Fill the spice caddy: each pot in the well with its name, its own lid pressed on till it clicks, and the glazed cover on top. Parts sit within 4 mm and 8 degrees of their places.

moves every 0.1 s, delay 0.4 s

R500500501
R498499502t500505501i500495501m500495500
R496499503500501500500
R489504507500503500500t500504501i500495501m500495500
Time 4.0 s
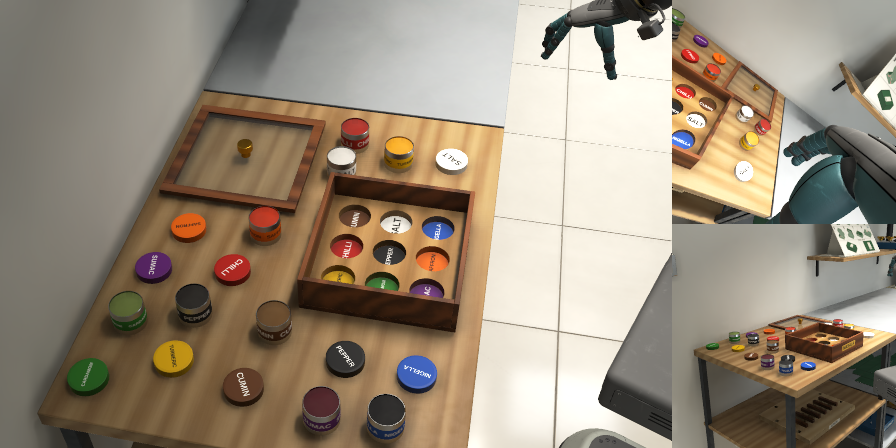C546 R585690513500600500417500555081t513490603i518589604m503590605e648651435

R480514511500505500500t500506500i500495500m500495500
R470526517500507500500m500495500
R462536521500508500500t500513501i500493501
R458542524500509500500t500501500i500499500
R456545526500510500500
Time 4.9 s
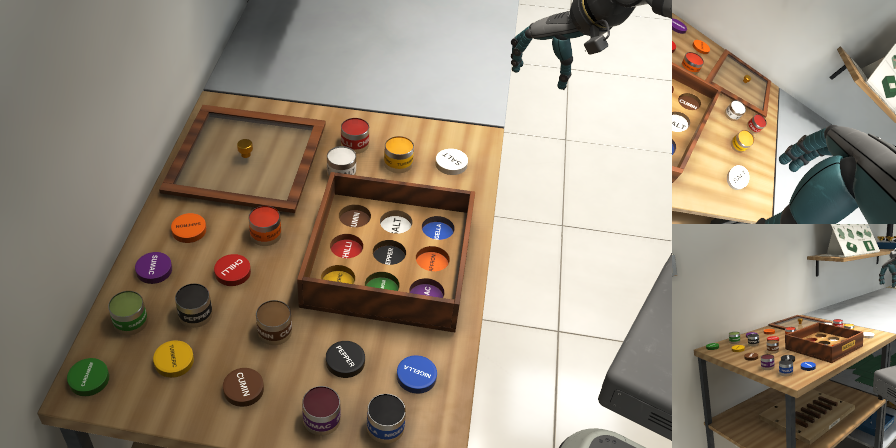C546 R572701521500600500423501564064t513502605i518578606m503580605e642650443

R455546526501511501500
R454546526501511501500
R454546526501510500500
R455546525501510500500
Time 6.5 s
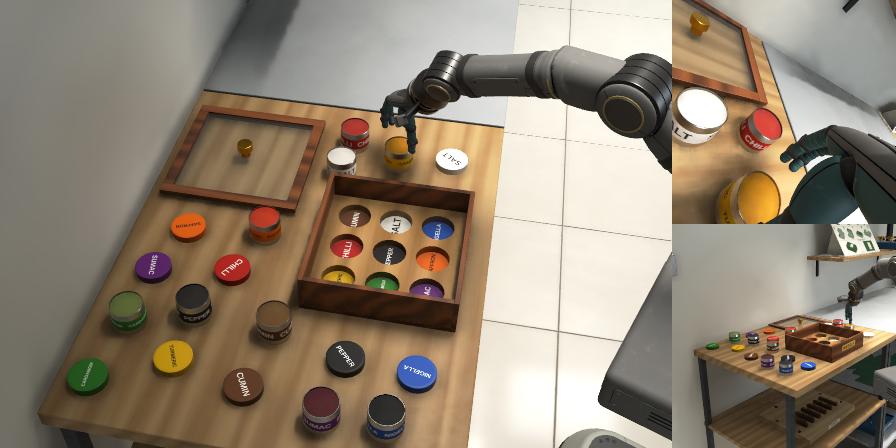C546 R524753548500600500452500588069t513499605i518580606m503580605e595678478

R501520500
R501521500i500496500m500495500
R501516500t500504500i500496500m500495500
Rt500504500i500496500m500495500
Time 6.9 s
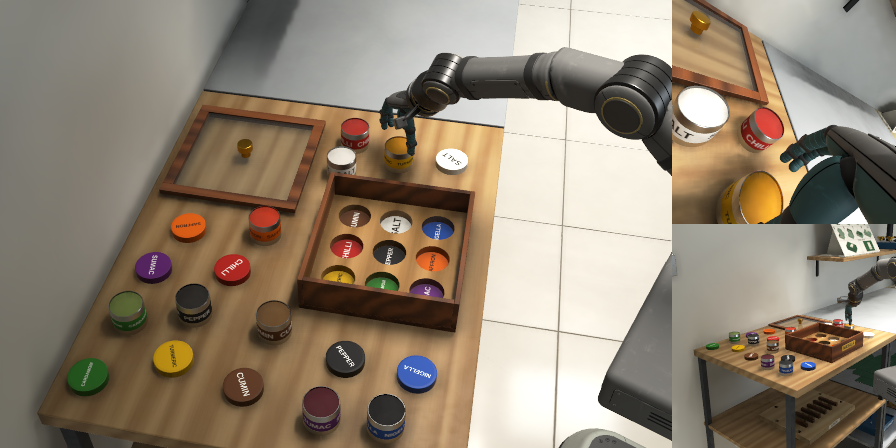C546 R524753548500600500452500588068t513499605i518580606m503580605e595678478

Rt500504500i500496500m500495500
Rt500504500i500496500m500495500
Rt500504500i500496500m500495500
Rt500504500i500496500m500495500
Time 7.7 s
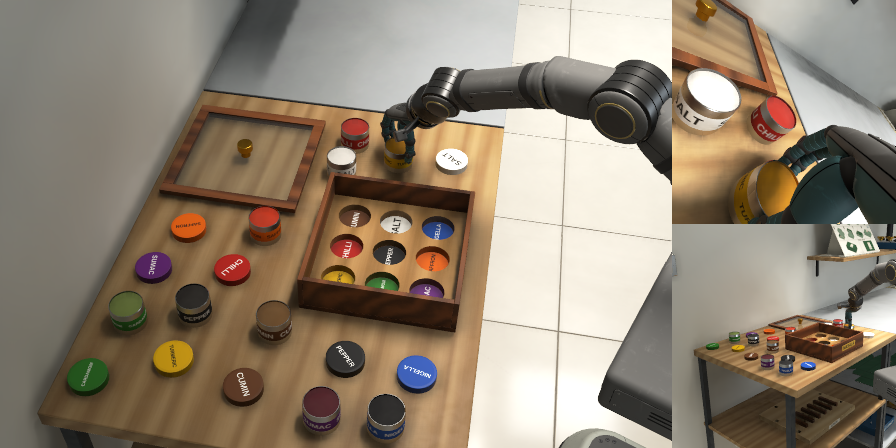C546 R525760548500600500452500588049t513508605i518570606m504569605e593681478

Rt501523497i500490499m500492499
R500496500i500488498
R500490500t501522496i499486497m500491498
R499480499
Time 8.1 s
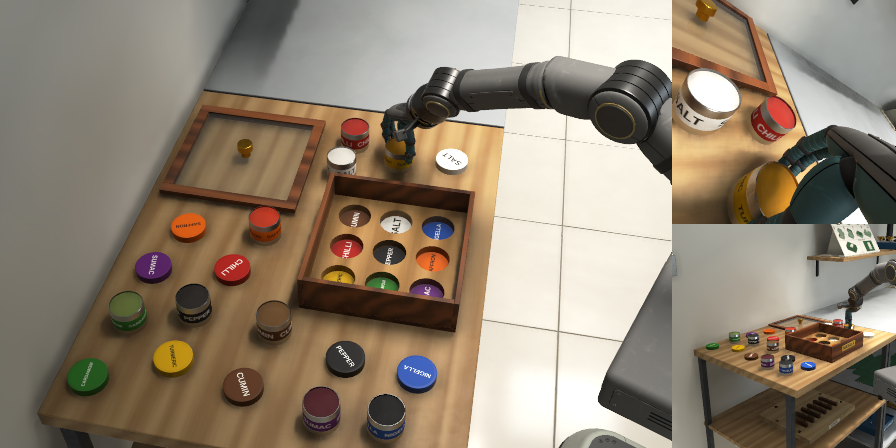C546 R525760548500600500452500588048t513507605i518568606m504568605e593681478

R499469497i499486498
R496459489
R492453478
R487456464
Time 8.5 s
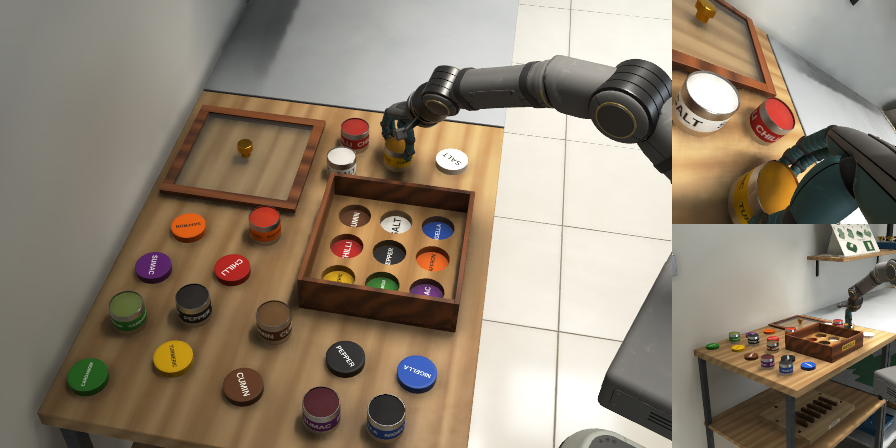C546 R525758548500600500452500588045t513510605i518568605m503568605e593680478

R483465453
R480477445
R479486440
R478492438
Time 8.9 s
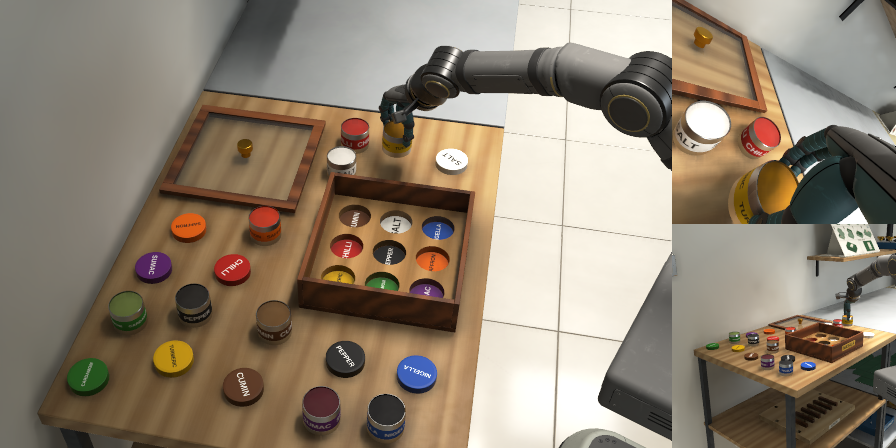C546 R523748545500600500452500588045t513510605i517568605m503568605e596676475

R478494437
R478495438499501500500
R477495438
R477496438
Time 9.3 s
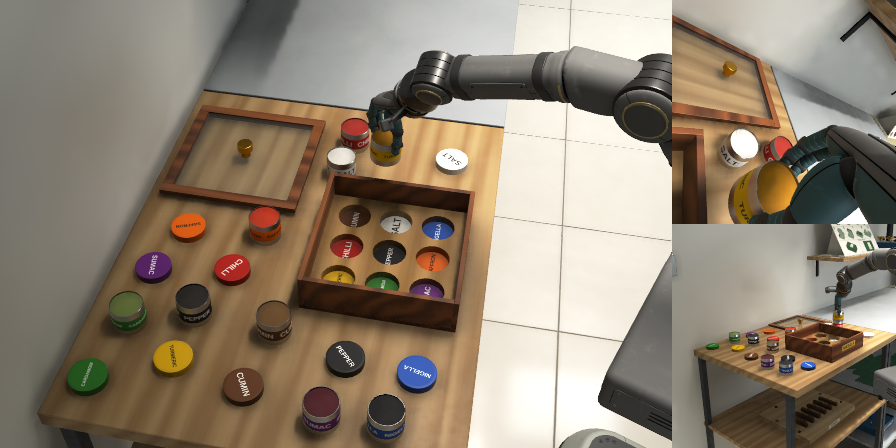C546 R516738526500600500452500588045t513510605i517568605m503568605e596670466

R477496438500500500500
R478496437
R478496437
R480500442
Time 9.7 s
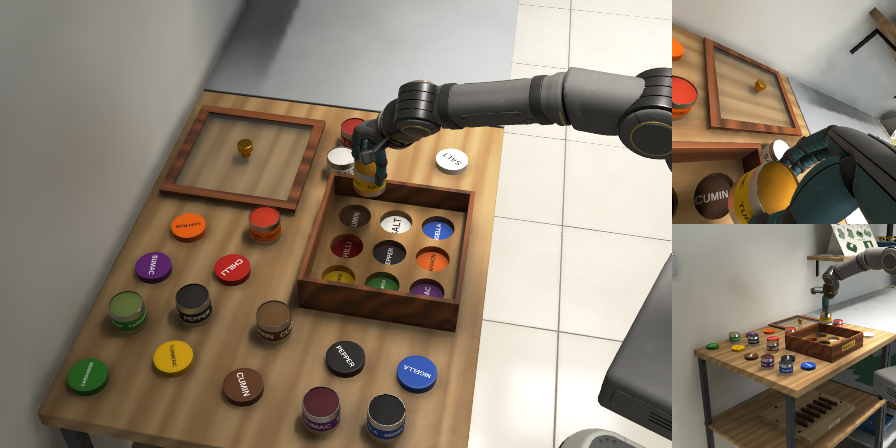C546 R509737506500600500453500588045t513510605i517568605m503568605e594668457

R482505450
R487510464
R492513478
R496512489
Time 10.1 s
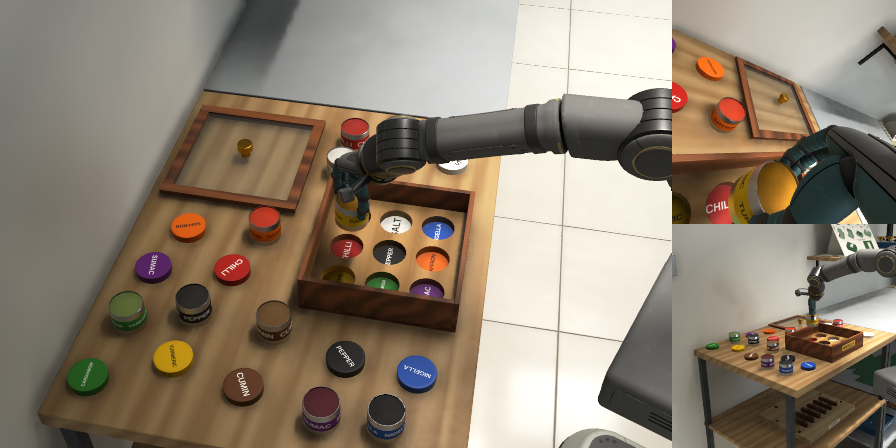C546 R502736486500600500453500588045t513510605i517568605m503568605e592670449

R499508497
hold
R501501501
Rt500521496m501491498
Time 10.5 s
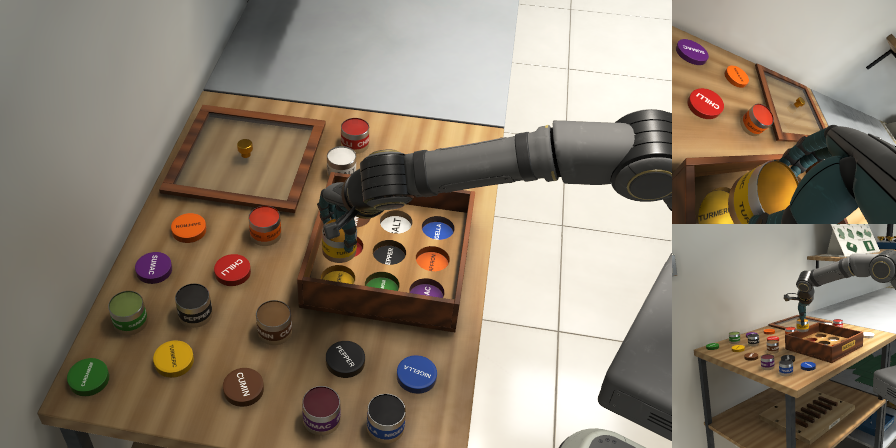C546 R498739475500600500453500588045t513510605i517568605m503568605e588673444

hold
hold
hold
hold
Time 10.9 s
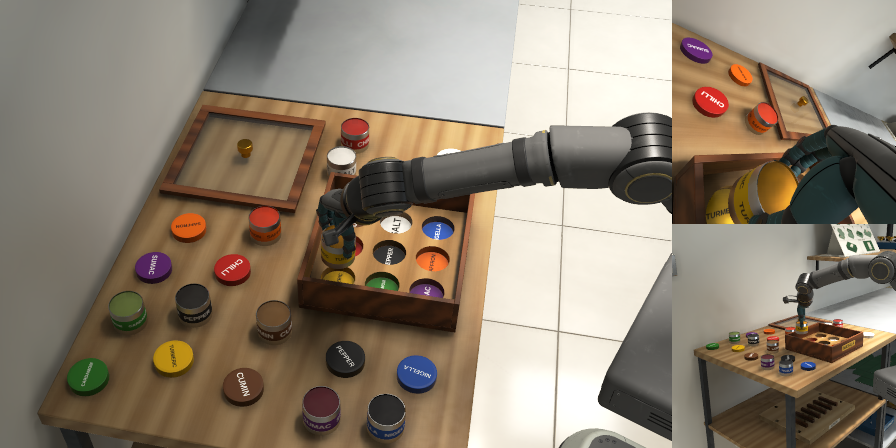C546 R497741474500600500453500588045t513510605i517568605m503568605e588674443

R501498502
hold
hold
hold
hold
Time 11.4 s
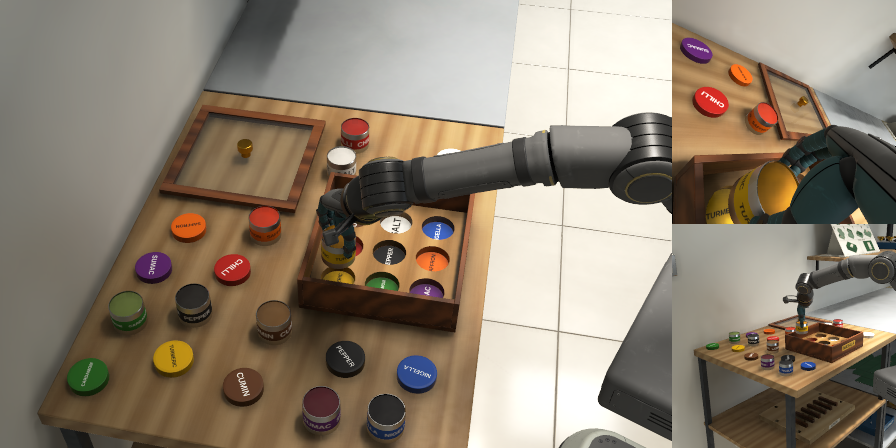C546 R497741474500600500453500588045t512510604i518568605m504567605e588674443

R500514501
R499528502501500499500
R499536502
R499533502
R500527501
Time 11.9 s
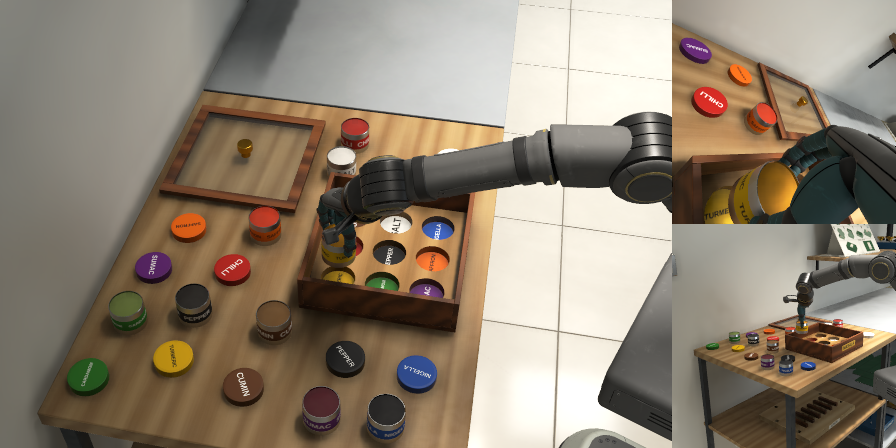C546 R497740474500600500453500588045t512510604i518568605m504567605e588674443

R501522501
R501518501
R501514501
R501509501
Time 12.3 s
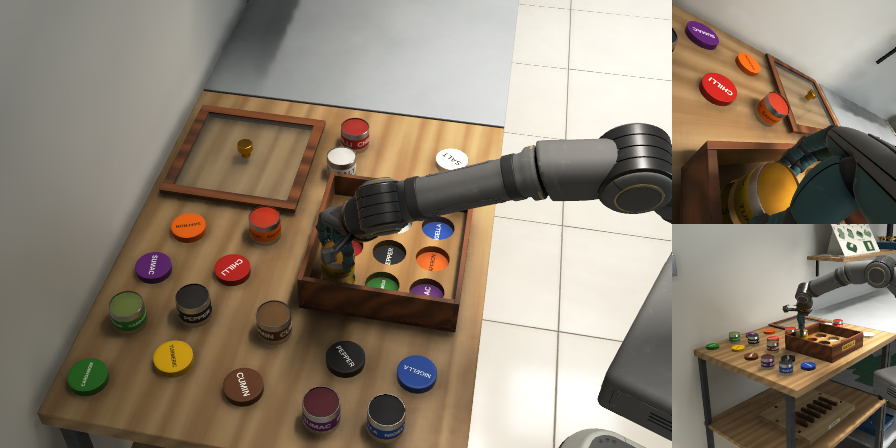C546 R497751475501600501453500588045t512510604i518568605m504567605e585678443

hold
hold
hold
R500499501t501511499i500493499m500495499
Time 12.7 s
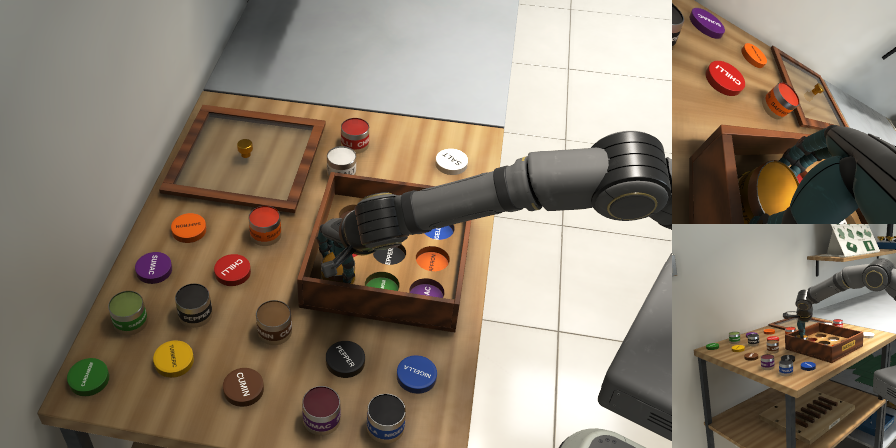C546 R497757475501600501453500588045t512510604i518568605m504567605e584680442

Rt501500500i500500501m500499500
R500498501t500499500i500501500m500501500
R500497501t500499500i500502500m500502500
R500495501t500499500i500502500m500503500
R500490501t500498500i500503500m500503500
R501480500t500492500i500508500m500508500
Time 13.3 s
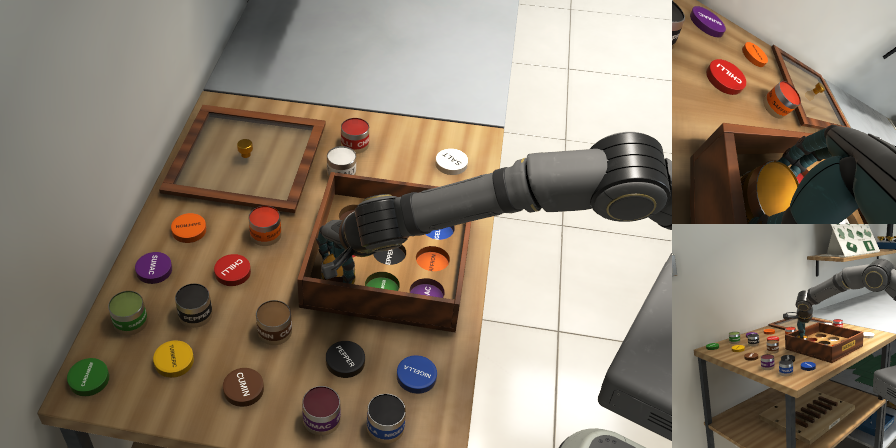C546 R497757475501600501453500588048t513508604i518569606m503568605e583680442

R502471498500499500500t500491500i500509500m500510500
R505466485500494500500t500493500m500508500
R508467470500488500500t500497500
R512477455499482500500
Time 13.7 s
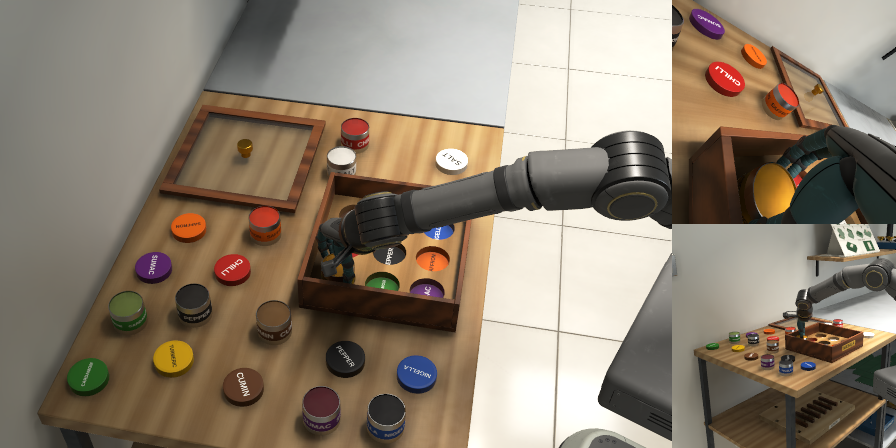C546 R497755475501600501453500588053t513506604i518571606m503571605e584680442

R515489446499478500500
R516499442499477500500
R516505440500476500500
R516507440500476500500
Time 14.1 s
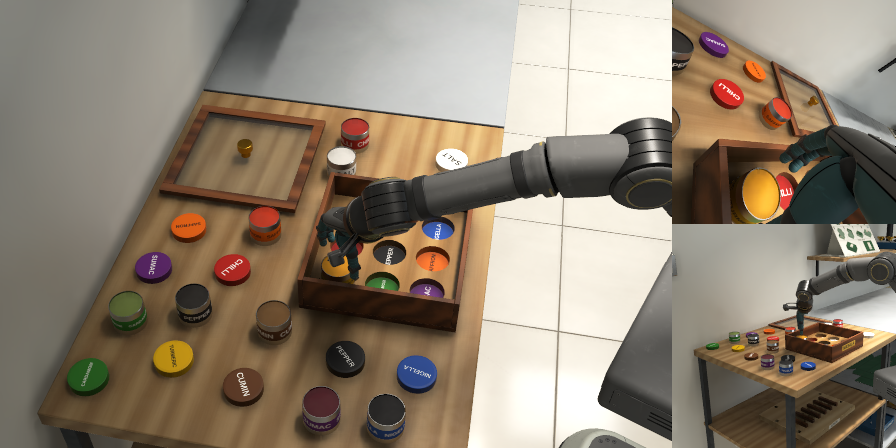C546 R498746469501600501446499584069t513498604i518579606m503580605e588675441

R516508440499476500500
R516508440499476500500
R516508441499476500500
R516508441499476500500
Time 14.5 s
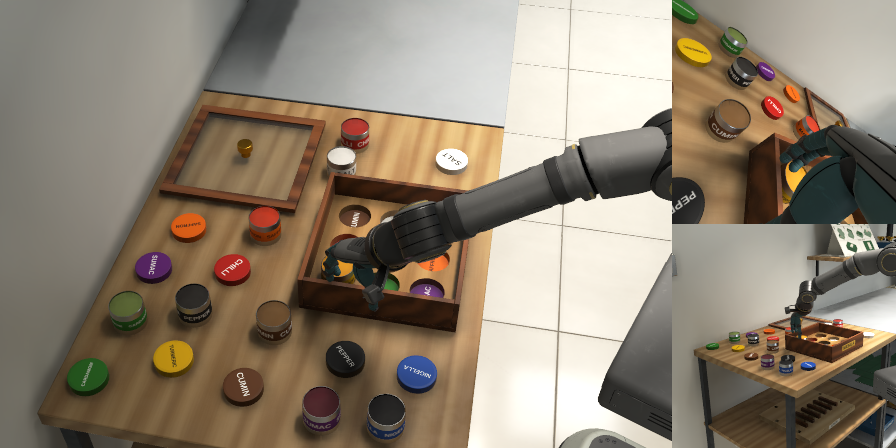C546 R503745451500600501427499568069t513498604i518579606m503580605e595667437

R516508442499476500500
R514509447499479500500
R512510455500482500500
R509512470500488500500
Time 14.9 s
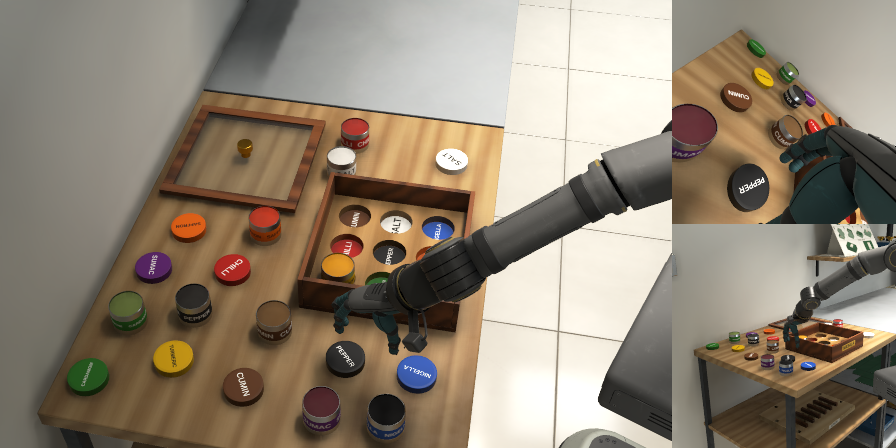C546 R508748431500600501411500547069t513498604i518579606m503580605e600664434

R506512482500492500500
R503509492
hold
hold
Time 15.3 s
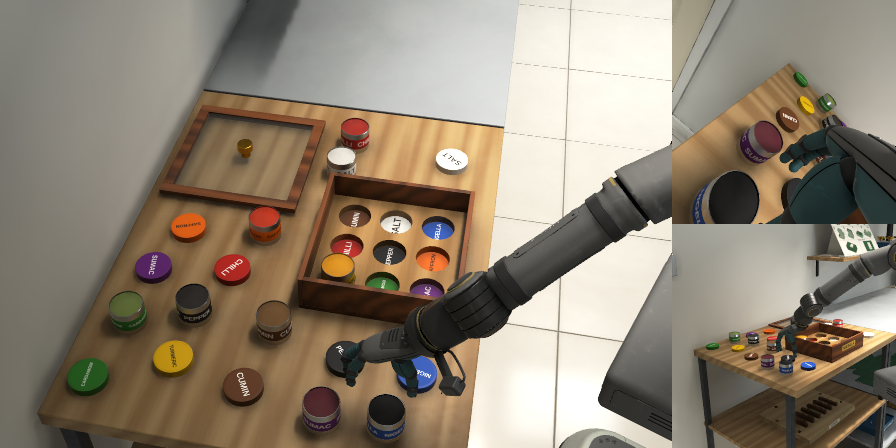C546 R512751415500600500403500525069t513498604i518579606m503580605e602663431

hold
hold
R500510502t500505500i500497500m500495500
R500519502
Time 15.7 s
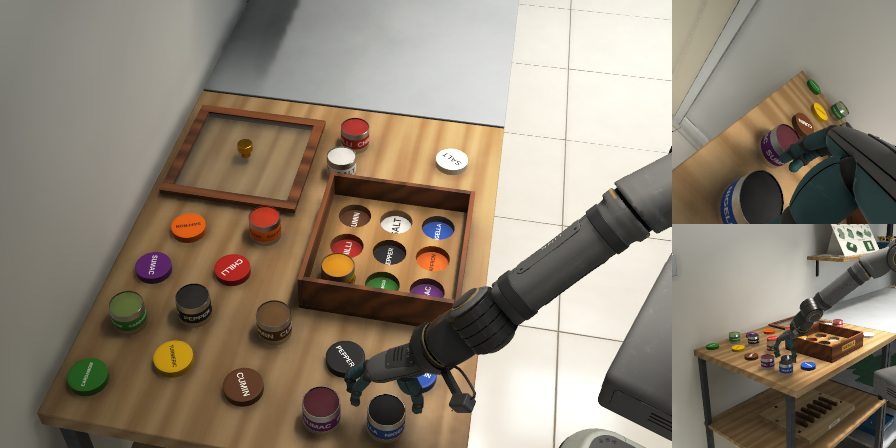C546 R513754411500600500402500520069t513498604i518579606m503580605e602664429

R500521502t500505500i500497500m500495500e491508496
R500515501t500505500i500497500m500495500
R500507501t500505500i500497500m500495500
Rt500505500i500497500m500495500
Rt500505500i500497500m500495500
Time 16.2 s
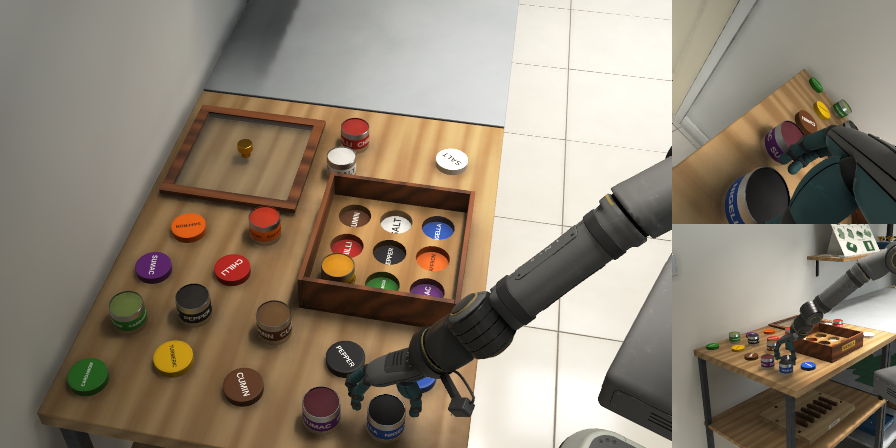C546 R513757411500600500402500520062t513502605i518577606m503576605e601665428

Rt500504500i500497500m500495500
Rt500504500i500497500m500495500
Rt500499500i500497500m500500499
Ri500496500
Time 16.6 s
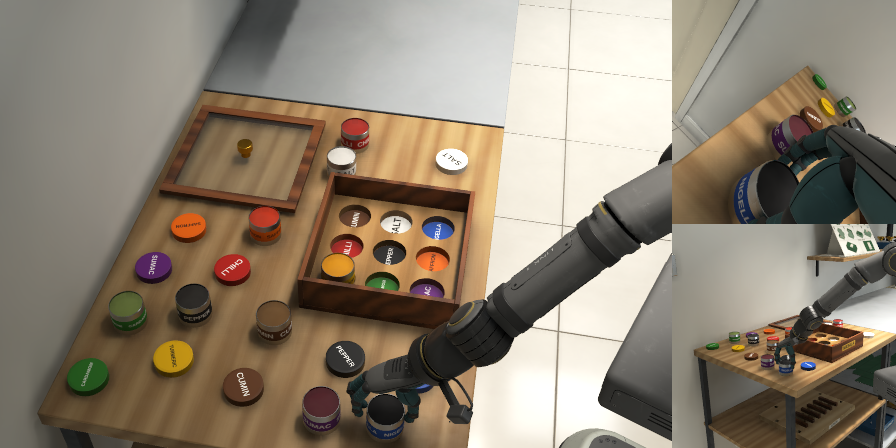C546 R513760411500600500402500520053t513507605i518574606m503570605e599666428

Ri500496500m500501500
Ri500496500
Rt500505500i500499500m500499500
Rt500513499i500494499m500496499
Rt501521497i500490498m500494498
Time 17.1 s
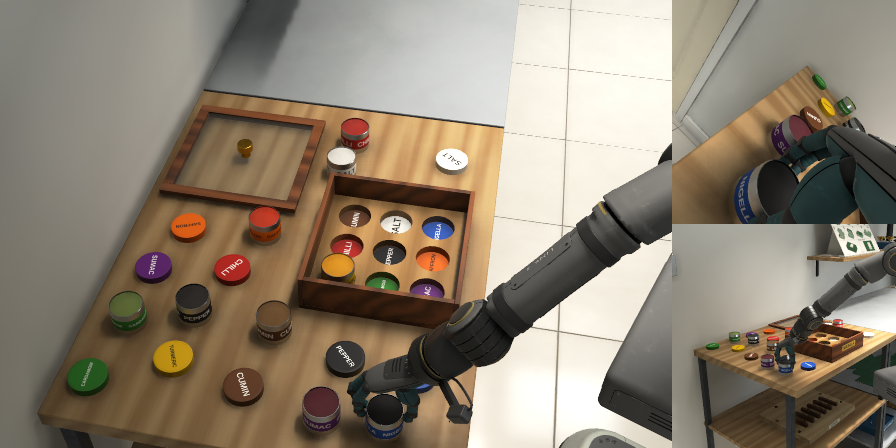C546 R513760411500600500402500520049t513508605i518570606m503569605e599666428

R500496501t501521497i499487498m500493499
R500490501t502522496i499485498m500492499
R501479503m500491499
R502468507499499500500
R505460516500496500500
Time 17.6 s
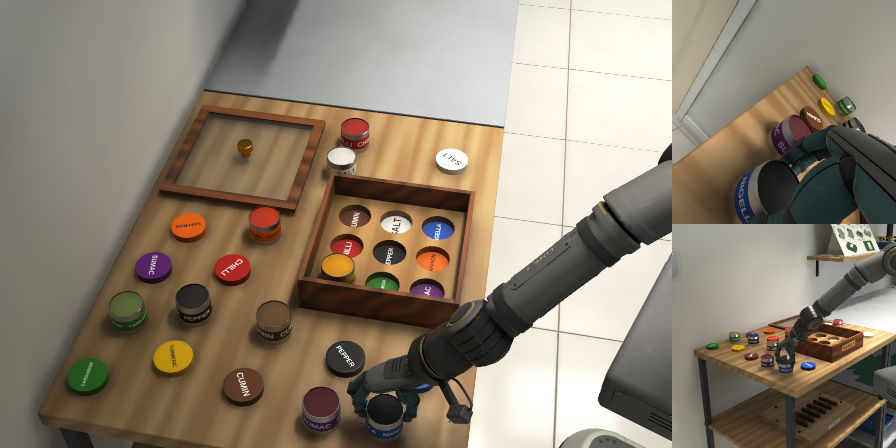C546 R513760411500600500402500520046t513510604i518568605m503568605e599666428

R508456530500492500500
R512460544500489500500
R516469556500486500500
R518480563500485500500
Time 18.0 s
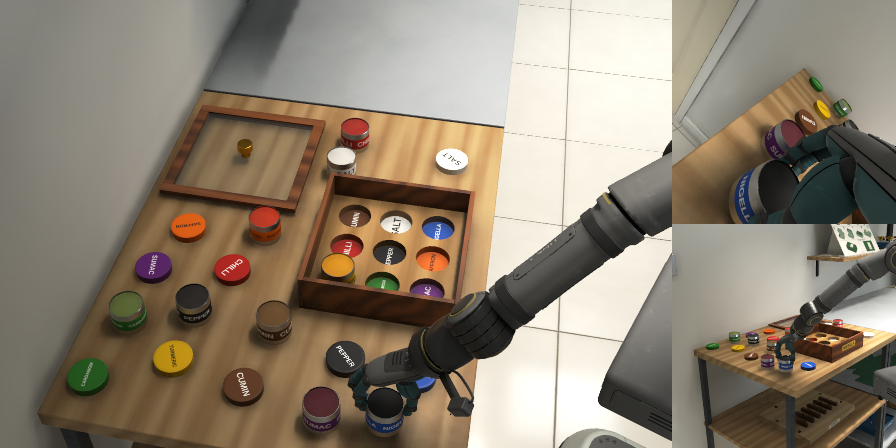C546 R513755412500600500402500520045t513510604i518568605m503567605e601664430

R518487566500484500500
R518490568500483500500
R518491569500483500500
R519492570500483500500
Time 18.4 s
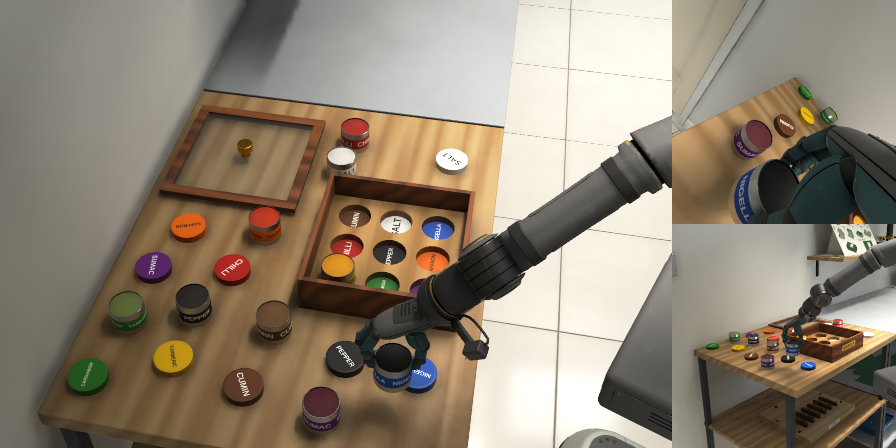C546 R516743423500600500401500510045t513510604i518568605m503567605e609657440

R519492570500483500500t500522496m501492498
R519492569500483500500
R519491569500482500500
R519492569500482501500
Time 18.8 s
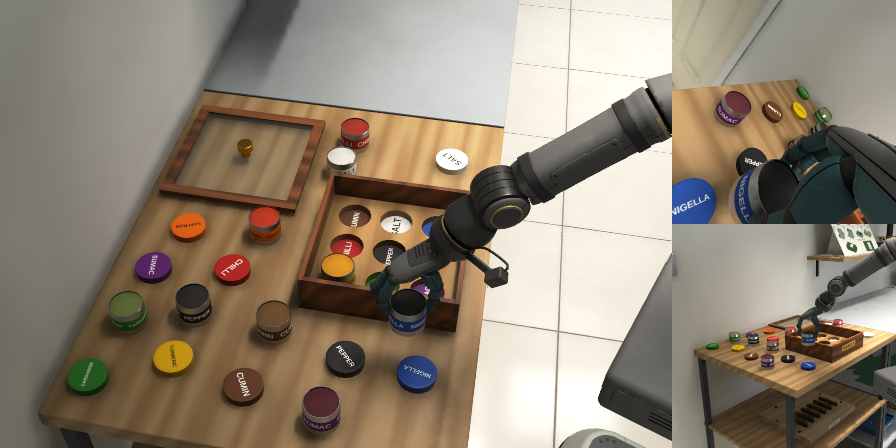C546 R522739444500600500400500492045t513510604i518568605m503567605e616654453

R519492569500483501500
R519493569500483500500
R519495569500483500500
R518502563500485500500
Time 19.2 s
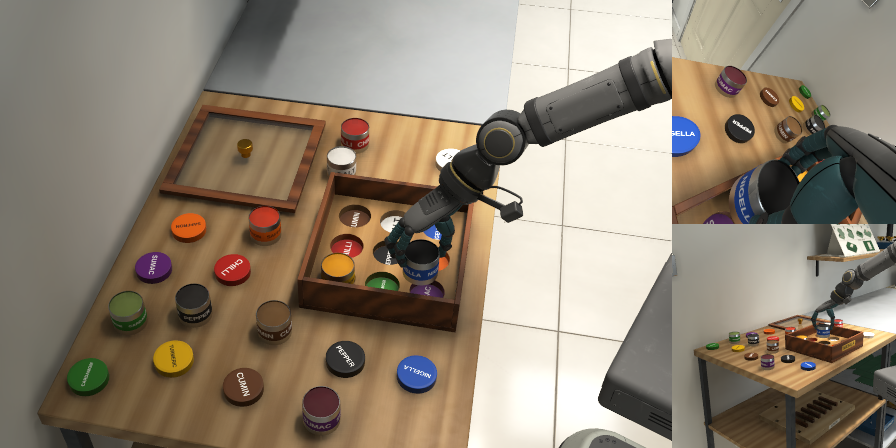C546 R528737465500600500403500474045t513510604i518568605m503567605e622654464

R515510553500487500500
R511516537500491500500
R506519522
R503516510
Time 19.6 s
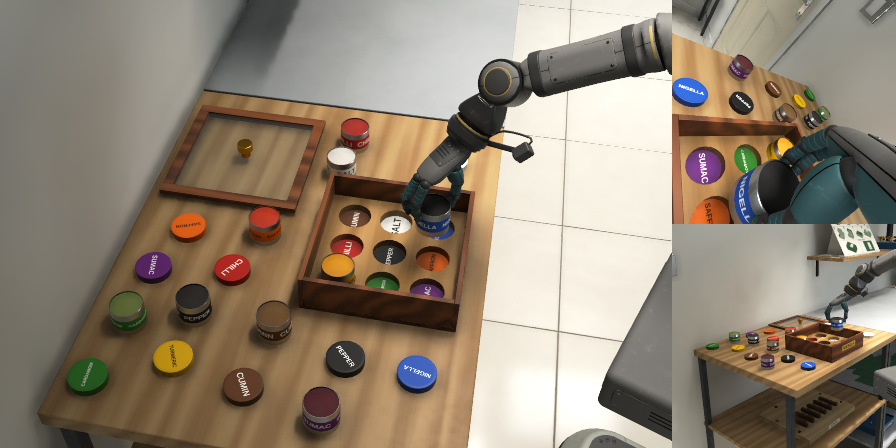C546 R534734487500600499410500456045t513510604i518568605m503567605e624658476

hold
R500504501501500500500
hold
hold
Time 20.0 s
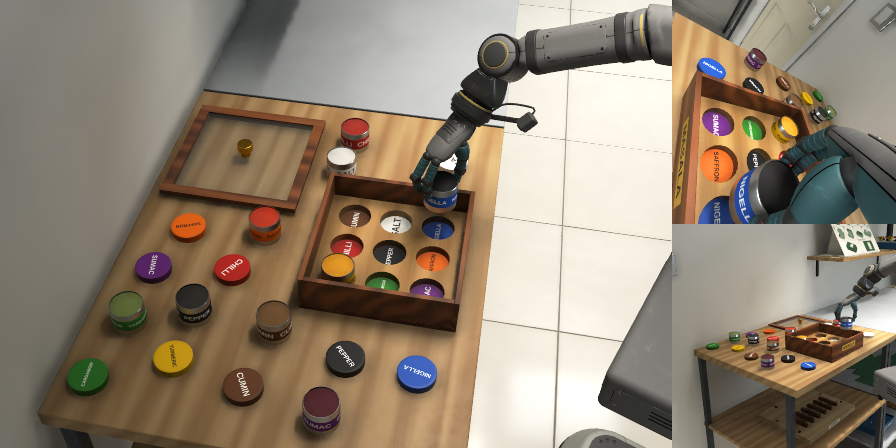C546 R538738501500600499416499446045t513510604i518568605m503567605e624664485

hold
hold
hold
hold
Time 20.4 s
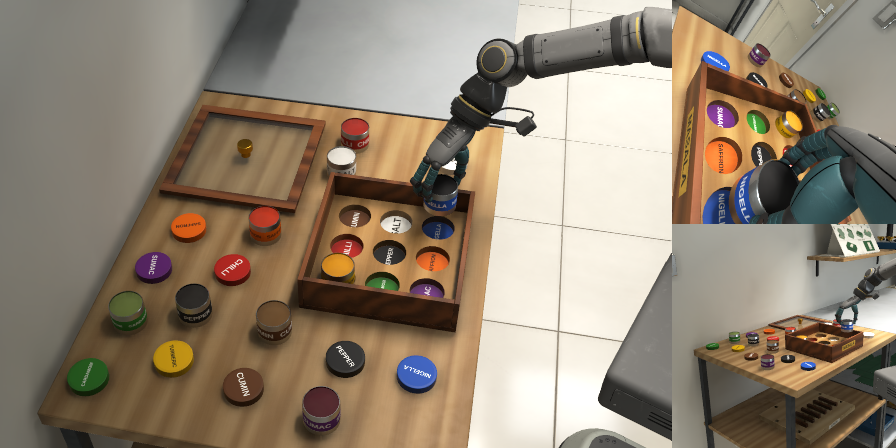C546 R538741502500600500416500445045t513510604i518568605m503567605e624665486

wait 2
R501514499
R502527499
R502535499
R501532500500500501500
R500527500
R500522500
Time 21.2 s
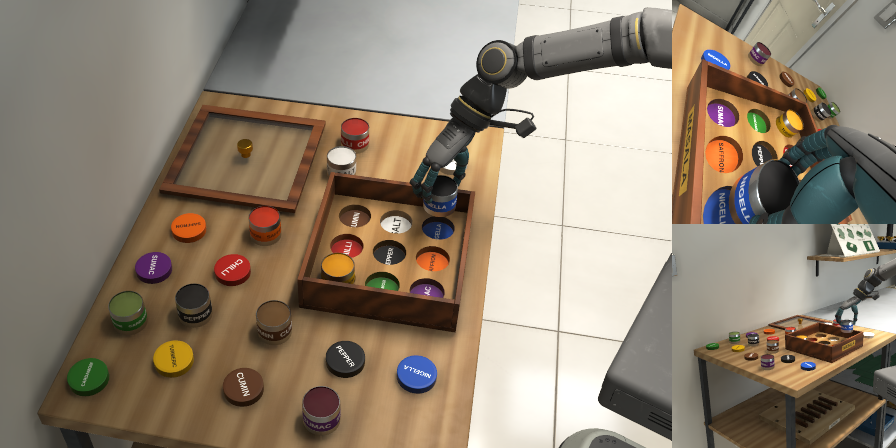C546 R538743501500600500416500445045t513510604i518568605m503567605e624666486

R500518500
R500514500
R500509500
hold
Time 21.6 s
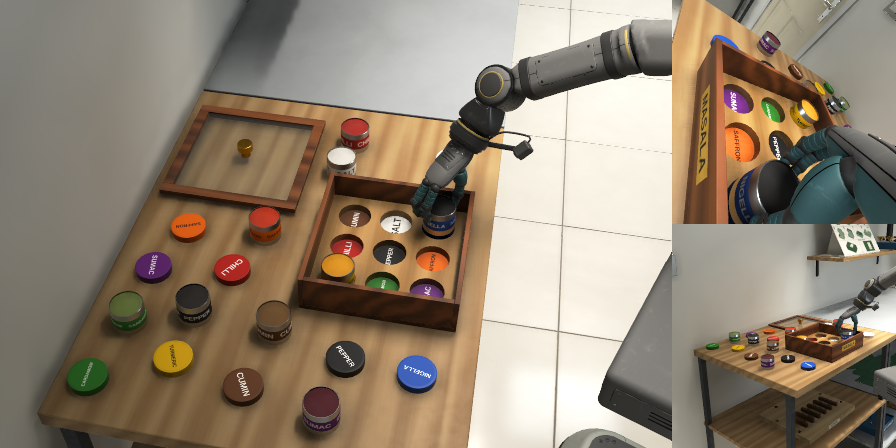C546 R539753501499600500416499445045t513510604i518568605m503567605e623669490

hold
hold
R501500500t501511499i500493499m500496499
R501499500t501500500i500499500m500499500
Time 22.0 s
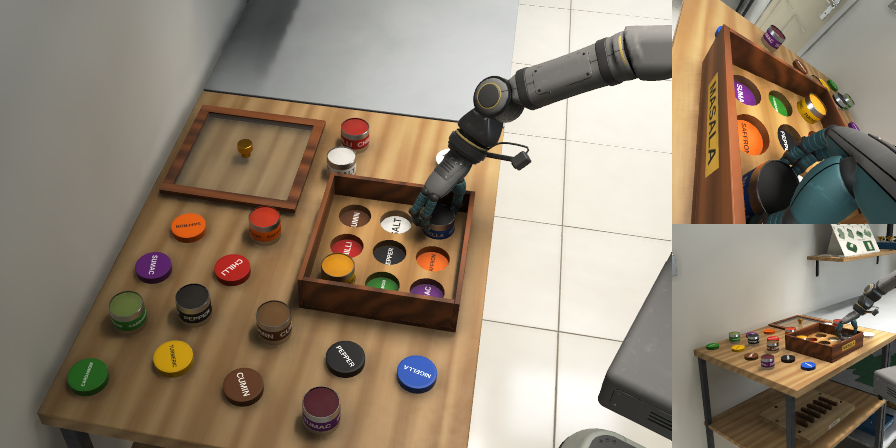C546 R539757501499600500416499445045t513510604i518568605m503567605e622672492

Rt500499500i500501500m500501500
R500498501t500499500i500502500m500502500
R500495501t500499500i500502500m500502500
R500490501t500498500i500503500m500503500
R500479500t500492500i500508500m500508500
R498470497t500491500i500509500m500510500
R490467482
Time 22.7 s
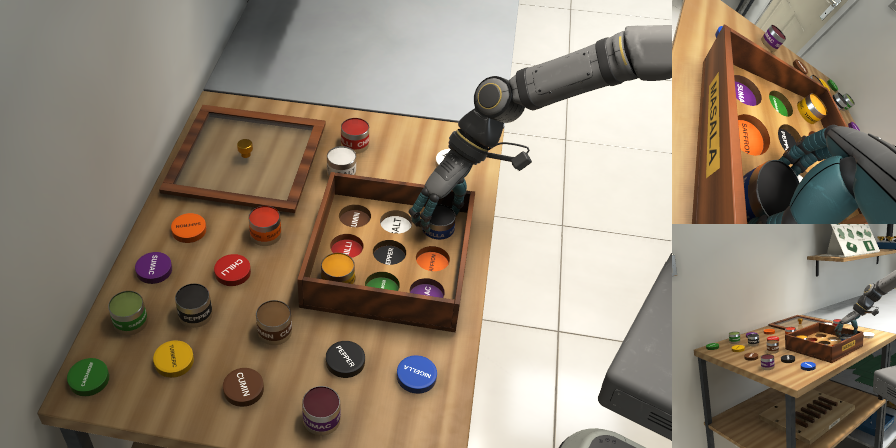C546 R539757501499600500416499445049t513508604i518570605m503569605e622671492

R480471464500501500500m501504500
R471481447
R467490439500502500500
R465496436
